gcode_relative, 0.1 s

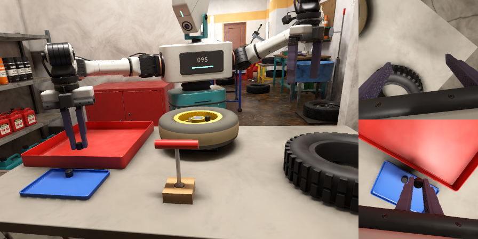R 451 -500 943, -1 1 -100, 3 100 1, 20. L 470 249 1078, 0 0 -100, -34 94 0, 128. Base. Camera 1153 -347 1197, -93 21 -29, 24 97 -6

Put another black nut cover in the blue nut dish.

T1 G91 G1 X1.7 Y-20.7 Z-10.7 A0.0 B-0.1 C-0.8 S14.6
